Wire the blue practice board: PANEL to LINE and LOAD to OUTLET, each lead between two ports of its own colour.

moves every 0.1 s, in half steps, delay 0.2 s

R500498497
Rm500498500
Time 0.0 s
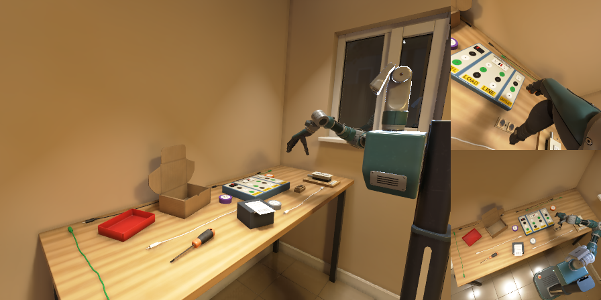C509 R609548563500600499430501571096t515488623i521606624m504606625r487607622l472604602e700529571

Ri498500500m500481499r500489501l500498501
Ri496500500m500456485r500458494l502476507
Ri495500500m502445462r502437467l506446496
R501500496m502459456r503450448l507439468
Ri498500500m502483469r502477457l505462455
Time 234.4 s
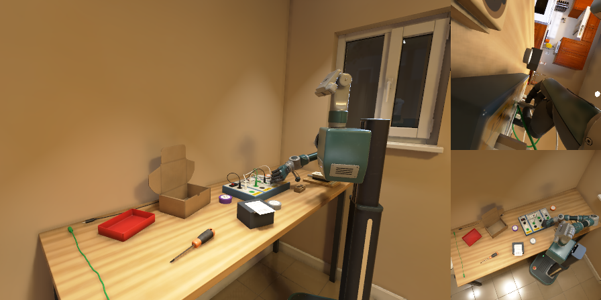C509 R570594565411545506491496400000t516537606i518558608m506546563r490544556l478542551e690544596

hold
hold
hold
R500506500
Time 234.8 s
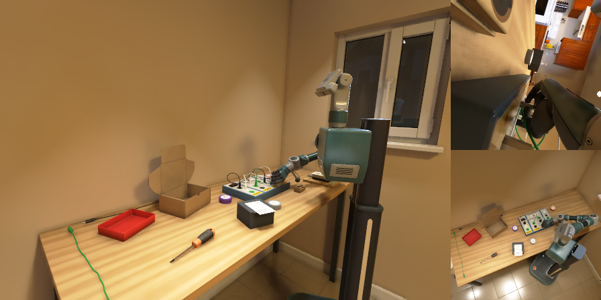C509 R570596565412546506491496400000t515537605i518558608m506546563r490544556l478542551e689544597

R498498499
R498494499
R500492500
R500496500
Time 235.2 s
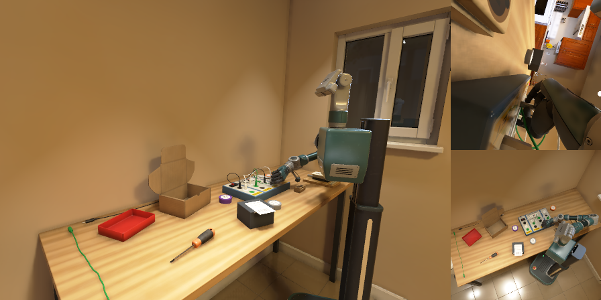C509 R570595565412547506491496400000t515537606i518558608m506546563r490544556l478542551e689543597

Rt505525481i506475481
hold
hold
R500500497
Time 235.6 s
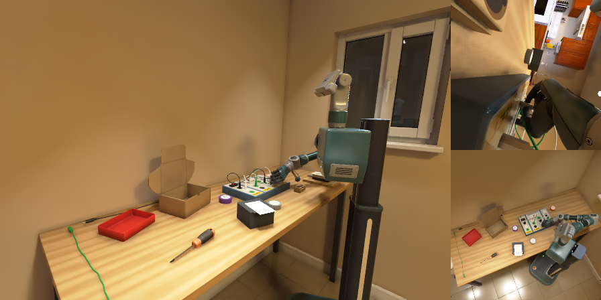C509 R570595565412547506491496400000t517537606i518558608m506546563r490544556l478542551e689543597

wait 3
Rt505524483i506476483r499499501
Rt503515491i503485490m500499504r500498503l501498502
Rt501502499i500498497m500499506r500498507l501498506
Rt501494502i500505500m500499509
Rt501494502i499505500m500500506l500499503
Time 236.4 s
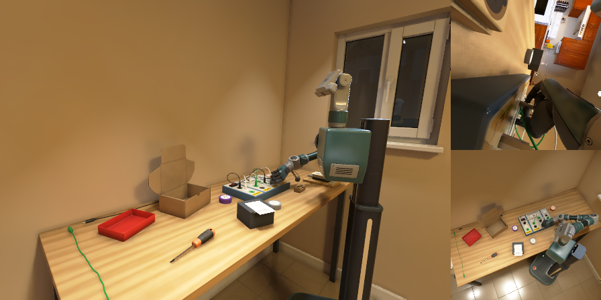C509 R570595565412547506491496400000t517537606i518558608m506545564r490542557l478542551e689543598

Rt500494501i499504500m500500503r500500502l500500502
Rt500498499m500500502r500500502
Ri499500500r500500502l500500502
R506490499t500497499i500503500r500500502
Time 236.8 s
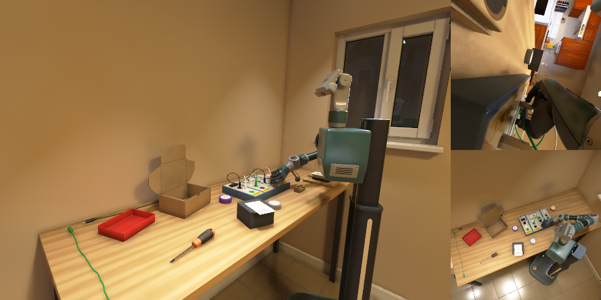C509 R570595565412547506491496400008t518531608i518563608m506544572r490541563l479540557e689543598

R519470502m500500501r500499501
R531444508r500499501l500500501
R533418520500500497500r500499501
R524404528500500490500
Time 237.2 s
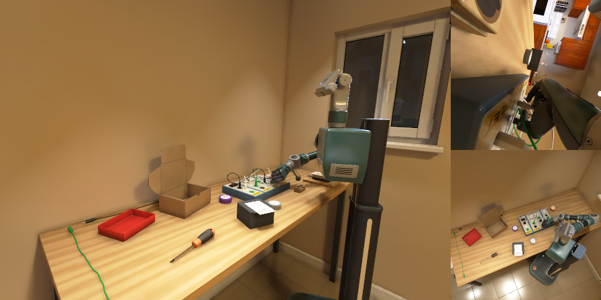C509 R572593565412547506491496400011t518528606i518566608m506544573r490541565l478540559e691542596

R506404532500500477500
R488412529500500467500
R474422518498500463500
R463434502496502462500
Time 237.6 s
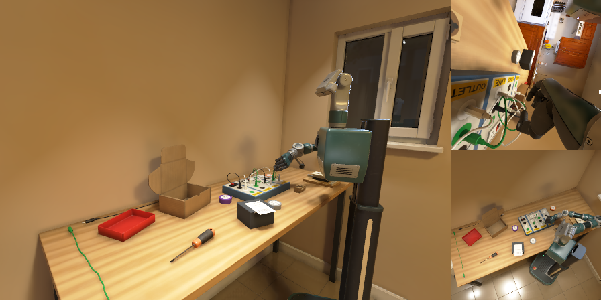C509 R577575570416553506491496400013t518527606i518566608m506544574r490540566l478540559e698533591

R452448487496504462500
R446460469496506462500
R439472451496508462500
R434482435496508462500
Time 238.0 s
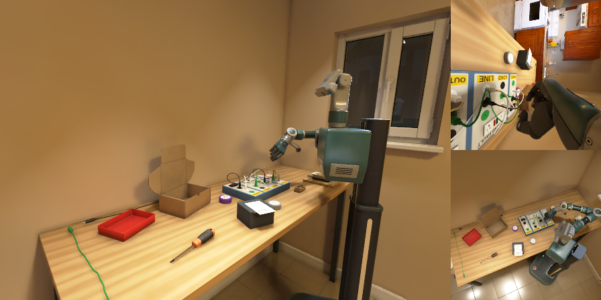C509 R571563572433574505490497401013t518527606i518566608m506544574r490540566l478540559e684525603

R428490423493508462500
R425496413493510462500
R426502409492510464500
R427504405492508464500
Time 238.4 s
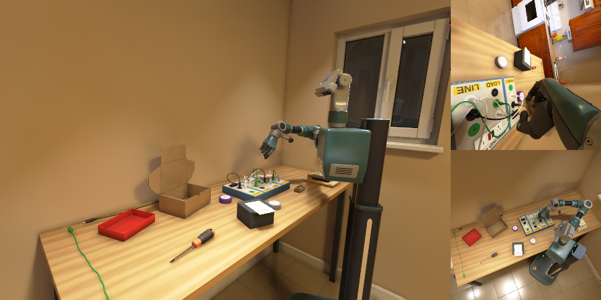C509 R559559561455589505485498401013t518527606i518566608m506544574r490540566l478540559e654526617

R429508404492508464500l501499500
R431508405492508464500e348494469
R435508411490508463500e366488459
R437504417491508466500
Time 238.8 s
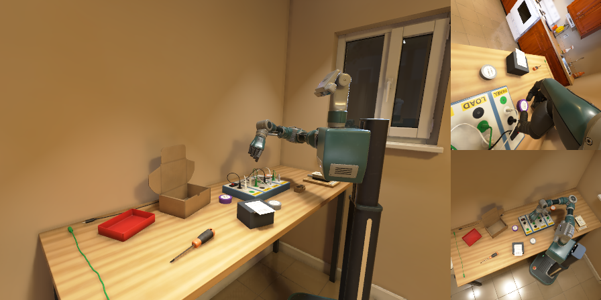C509 R545560542480598503479498402013t518527606i518566608m506544574r490540566l478539560e617530617

R439506419490508470500
R441504423494510478500
R449502432497510488500
R463500450500510497500
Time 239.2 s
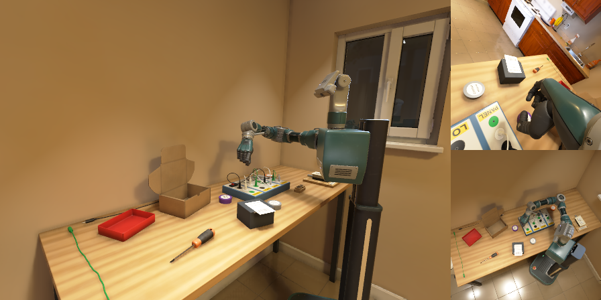C509 R533562525505600497473499404013t518527606i518566608m506544574r490540566l479539560e592528607

R483498472
hold
R501498498
hold
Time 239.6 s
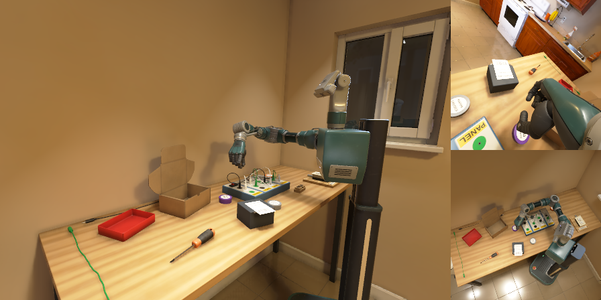C509 R525562515511599496467500406013t518527606i518566608m506544574r490540566l479539560e581528600

hold
hold
hold
R502502497
hold
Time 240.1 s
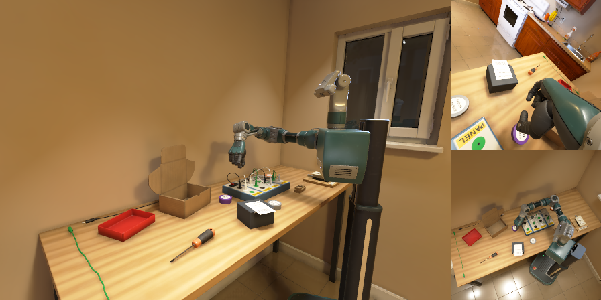C509 R525562515510599496467499406013t518527606i518566608m506544574r490540566l479539560e581528600

R502500497
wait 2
B500501500
B502507500
B505515500
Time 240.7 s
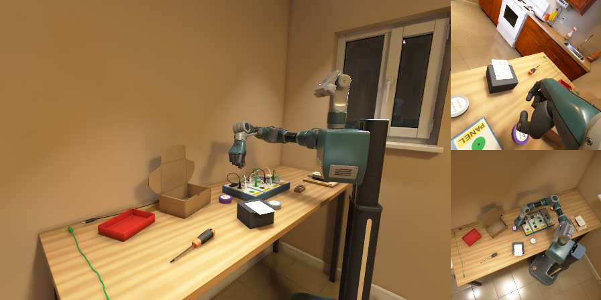C509 R525562515510599496467499406013t518527606i518566608m506544574r490540566l479539560e581528600

B509526499
B513535499
B516544499
B518551499
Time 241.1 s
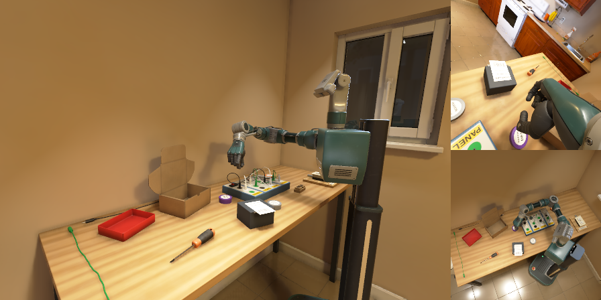C509 R522562511510599495467499406013t518527606i518566608m506544574r490540566l479539560e578528595

B520557499
B521562499
B523566499
B524569498
